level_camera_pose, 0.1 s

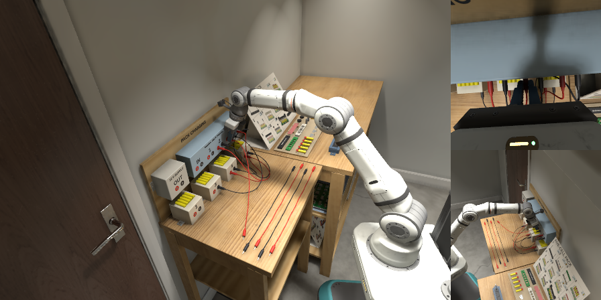R -52 646 1071, -30 94 18, 51 0 86, 10. Base. Camera 821, -7 55 83, 99 12 0
R487662518470594518551500586010 B500500500

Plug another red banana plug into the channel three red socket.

R487662518470594518551500586000
